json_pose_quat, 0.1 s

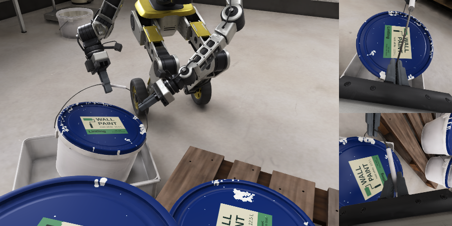R 340 -395 409, 59 15 -80, 78 15 60, 9. L 338 -274 311, -3 -85 -52, -100 4 0, 3. Camera 1277 -509 902, -79 29 -54, 34 94 1
{"right": {"position": [0.340, -0.395, 0.409], "rotation": [0.190, 0.600, 0.734, 0.255], "gripper": 0.009}, "left": {"position": [0.338, -0.274, 0.311], "rotation": [0.353, 0.602, -0.630, 0.340], "gripper": 0.003}}

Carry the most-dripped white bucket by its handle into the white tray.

{"right": {"position": [0.339, -0.394, 0.405], "rotation": [0.190, 0.600, 0.735, 0.254], "gripper": 0.000}, "left": {"position": [0.339, -0.273, 0.303], "rotation": [0.351, 0.605, -0.629, 0.339], "gripper": 0.000}}
